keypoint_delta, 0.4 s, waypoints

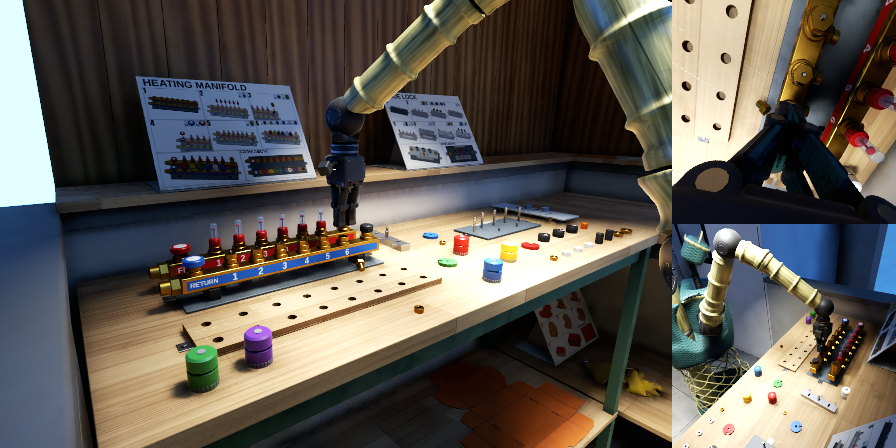R 20 215 897, 0 100 0, -57 0 82, 0. Base. Camera 1218, 0 25 97, 100 0 0

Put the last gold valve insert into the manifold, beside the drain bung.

R513493490528500484475501518 B500500500
